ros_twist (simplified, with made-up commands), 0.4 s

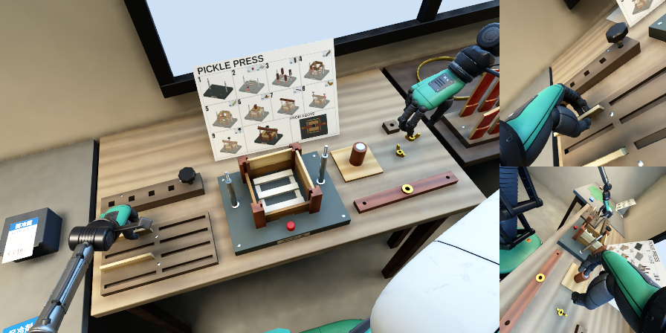R 494 -296 197, 0 0 -100, -4 100 0, 43, tips 15 18 125, 24 76 126, 6 76 126, -10 40 66, -22 39 60. L 503 473 43, 0 1 -100, -100 -1 0, 10, tips 15 -33 124, 23 -59 125, 6 -58 125, -10 -40 66, -22 -39 59. Base. Camera 70 182 796, 59 -6 -81, -24 -97 -10

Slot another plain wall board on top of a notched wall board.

right_twist: {linear: {x: 0.000, y: 0.000, z: 0.000}, angular: {x: 0.00, y: 0.00, z: 0.00}}
right_gripper: {position: 0.043}
right_thumb: {thumb_x: 0.000, thumb_y: 0.000, thumb_z: 0.000}
right_index: {index_x: 0.000, index_y: 0.000, index_z: 0.000}
right_middle: {middle_x: 0.000, middle_y: 0.000, middle_z: 0.000}
right_ring: {ring_x: 0.000, ring_y: 0.000, ring_z: 0.000}
right_little: {little_x: 0.000, little_y: 0.000, little_z: 0.000}
left_twist: {linear: {x: 0.000, y: 0.000, z: 0.000}, angular: {x: 0.00, y: 0.00, z: 0.00}}
left_gripper: {position: 0.005}
left_thumb: {thumb_x: 0.000, thumb_y: 0.004, thumb_z: 0.000}
left_index: {index_x: 0.000, index_y: 0.014, index_z: 0.001}
left_middle: {middle_x: 0.000, middle_y: 0.000, middle_z: 0.001}
left_ring: {ring_x: 0.000, ring_y: 0.000, ring_z: 0.000}
left_little: {little_x: 0.000, little_y: 0.000, little_z: 0.000}
cmd_vel: {linear: {x: 0.000, y: 0.000}, angular: {z: 0.000}}
